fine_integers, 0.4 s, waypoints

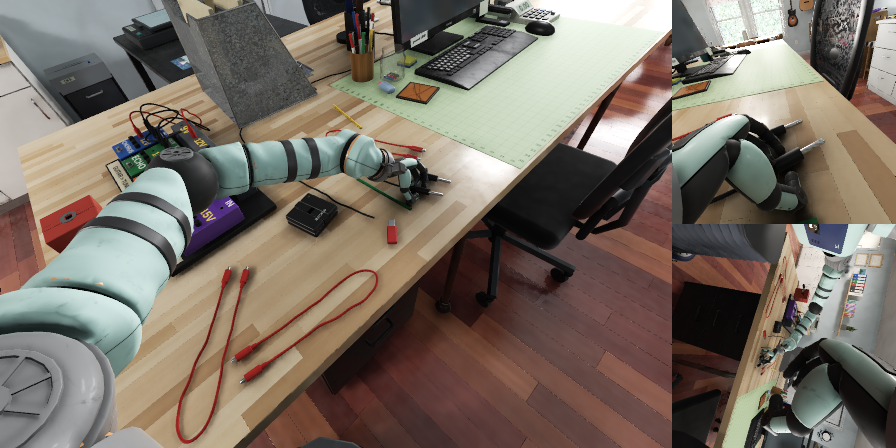R 442 -367 270, 73 23 -65, -30 95 0, 14, tips 14 21 90, 14 58 92, 5 37 62. L 675 134 -1, -6 -56 -83, -99 10 0, 14, tips 14 -20 91, 15 -57 92, 6 -36 61. Base. Head 28 38. Camera 188 39 484, 53 36 -76, 45 -89 -11
44190,-36665,26990,-3463,22514,1594,1385,1421,2075,9021,1411,5781,9170,500,3658,6243,67518,13440,-92,17723,-19658,5412,1419,1370,-1976,9052,1453,-5710,9167,556,-3601,6132,0,0,0,4823,6676

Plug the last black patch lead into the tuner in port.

44190,-36663,26991,-3468,22498,1582,1372,1413,2060,9051,1416,5812,9199,501,3663,6239,68007,13358,-163,17724,-19642,5415,979,1413,-2345,8953,1508,-5152,9011,552,-3663,6156,2,2,0,4816,6677
